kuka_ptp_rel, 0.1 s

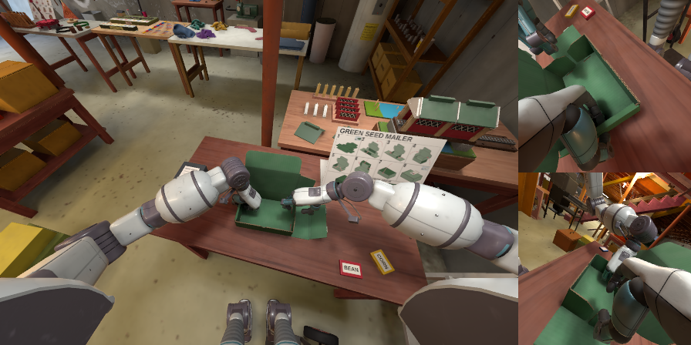R joints 30 64 -52 124 84 -41 -44, 409 -146 93, 3 19 -98, 17 97 19, 23, tips 24 28 133, 25 89 135, 9 54 93. L joints 40 34 -58 113 48 -87 -41, 461 77 15, 14 42 -90, 16 89 43, 3, tips 25 -38 133, 28 -67 131, 8 -56 78. Torso joints 553. Base. Head 0 54. Camera 121 1 743, 59 0 -81, 0 -100 0

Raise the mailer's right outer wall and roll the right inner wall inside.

R: PTP_REL {A1 -0.99, A2 2.72, A3 0.99, A4 0.68, A5 1.90, A6 1.25, A7 -0.62}
R: GRIP(23.2)
L: PTP_REL {A1 -0.01, A2 -0.02, A3 -0.04, A4 0.08, A5 -0.07, A6 -0.05, A7 0.09}
L: GRIP(0.0)
